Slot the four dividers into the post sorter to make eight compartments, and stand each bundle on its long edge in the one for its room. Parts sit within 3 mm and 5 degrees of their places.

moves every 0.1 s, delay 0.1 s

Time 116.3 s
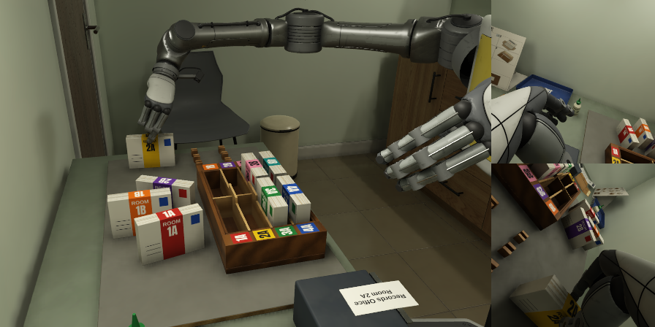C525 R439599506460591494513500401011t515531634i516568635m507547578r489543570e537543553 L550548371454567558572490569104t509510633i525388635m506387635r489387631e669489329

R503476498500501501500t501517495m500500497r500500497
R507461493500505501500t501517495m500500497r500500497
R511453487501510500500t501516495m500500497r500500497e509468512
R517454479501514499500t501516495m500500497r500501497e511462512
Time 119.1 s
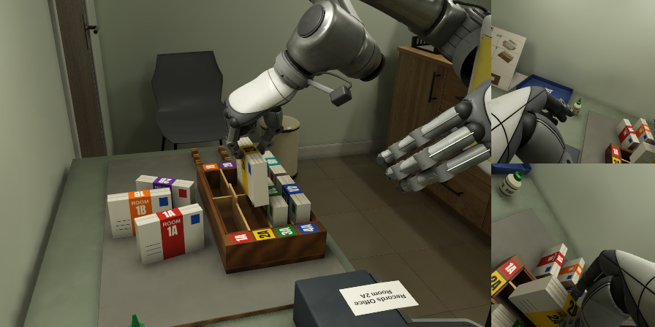C525 R500574425495591541403506475010t515532634i517568635m507548567r488547560e537500497 L550549371454567558572490569104t509510633i525388635m506387635r489387631e669488329

Rt501517495
R501501500t501517495
R500507501t501517495
R500515501499501501500t501517495
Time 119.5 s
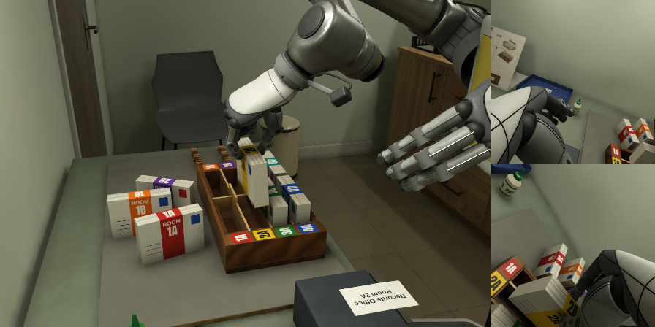C525 R500574425495591541403506475010t515532634i517568635m507548567r488547560e537500497 L550548371454567558572490569104t509510633i525388635m506387635r489387631e669488329

R500524501t501517495
R501528501t501517495
R501529501t501517495e495516493
R501527501t501517495
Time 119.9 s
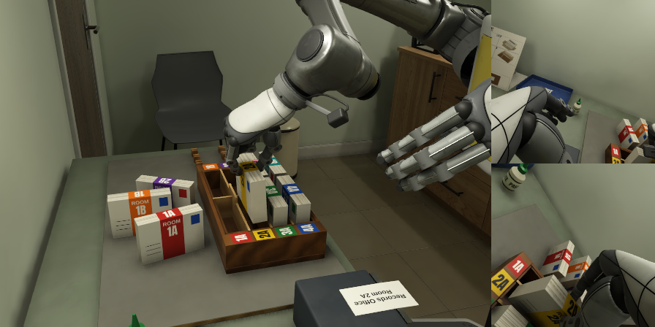C525 R499583425495591541403505476010t515532634i517568635m507548567r488547560e535506496 L550549371454567558572490569104t509510633i525388635m506387635r489387631e669488329

R501522501t501517495
R501516501t501517495
R501511501t501517495
R501509501t501517495
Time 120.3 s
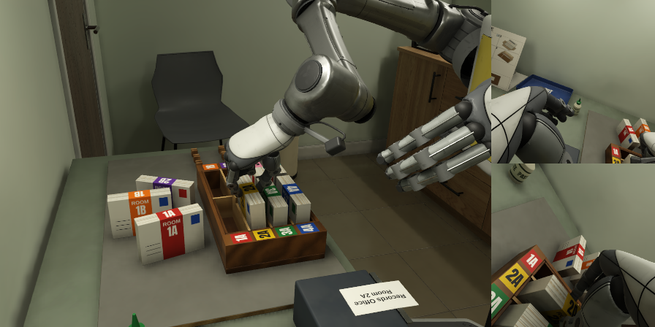C525 R499593425495591541403505476010t515532634i517568635m507548567r488547560e534511494 L550548371454567558572490569104t509510633i525388635m506387635r489387631e669488329

Rt502517495
R501501501t502517495
Rt501517495
Rt501517495
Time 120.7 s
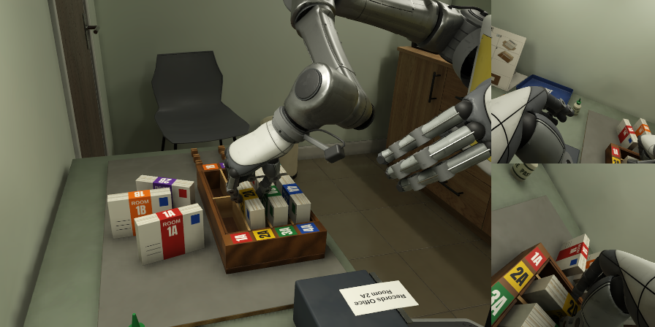C525 R499595425495591540403505476010t515532634i517568635m507548567r488547560e533513494 L550548371454567558572490569104t509510633i525388635m506387635r489387631e669488329

R501499501t501517495
Rt501517495
Rt501517495
Rt501517495
Rt501517495
R501499501t501517495
Rt501517495
Rt501517495
Rt501516495i502485495
Rt501508498i501492498
R500500501t500499500i501500500
Ri500501500
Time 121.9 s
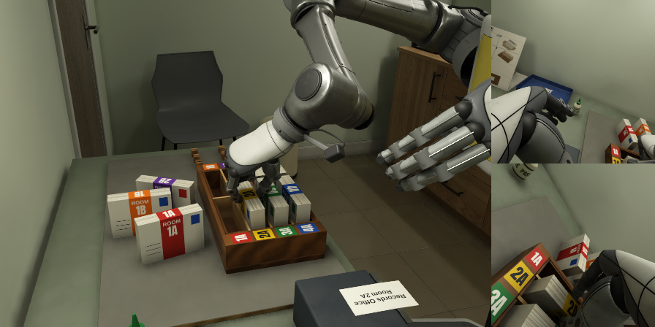C525 R499595425495591540403505476011t515531634i517568636m507548567r488547560e533513494 L550548371454567558572490569104t509510633i525388635m506387635r489387631e669488329

R500500500
R500493500500501500500t500499500i500501500
R499481500499502500500i500501500
R496474500497506502500t499495500i500506500m500500501r500499501
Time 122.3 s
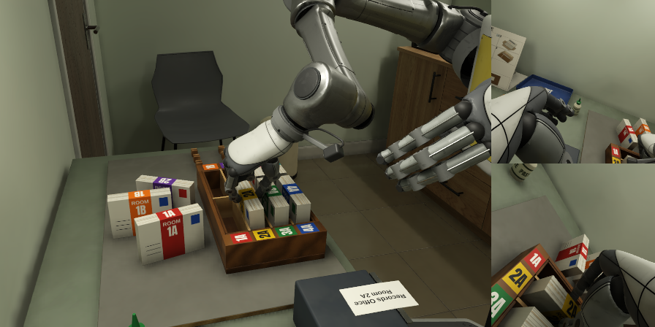C525 R499594424495591540403505476014t515529634i517570636m507548567r488547560e533513494 L550549371454567558572490569104t509510633i525388635m506387635r489387631e669488329

R492475499495511503500t499493500i500508500m500499506r500498505
R489480498493516504500t499495500r501497507
R487485497492517505500m499500506r501497507
R485490497491518505500i499501500m499500506r500499506e501502491
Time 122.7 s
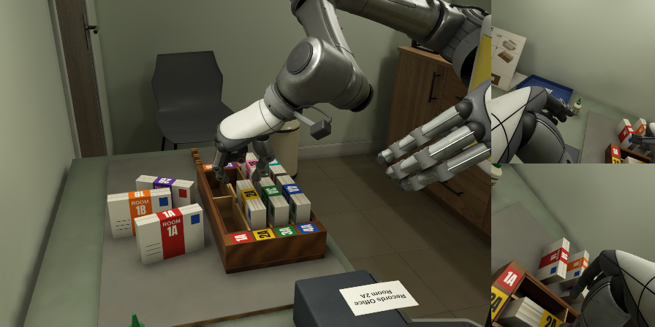C525 R495585423498594534400500493023t514523634i517578636m507547573r489544566e534509494 L550548371454567558572490569104t509510633i525388635m506387635r489387631e669488329

R485493497491518505500m500500506r500500504e501503490
R484494497491518505500m500500502
R484496497492517505500m500500502
R484497496492517505500
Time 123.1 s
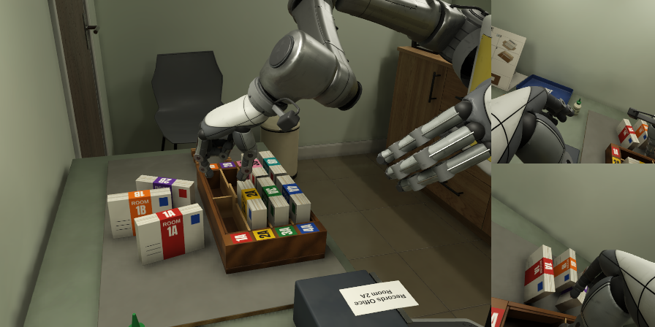C525 R488582421498598522402494519024t514523634i516579636m507547578r489544571e535510490 L550548371454567558572490569104t509510633i525388635m506387635r489387631e669488329

R484498496492518506500
R484498496491518506500m500500501
R485499496491518505500
R484500497491518505500
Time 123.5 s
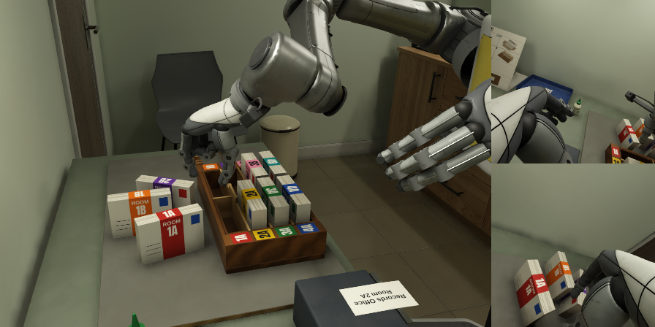C525 R481582418496599511411491544024t514523634i516579636m507547580r489544571e535514486 L550549371454567558572490569104t509510633i525388635m506387635r489387631e669488329

R485501496492517505500e503509483
R485502497492517506500
R485502496492518506500
R486505497491518505500
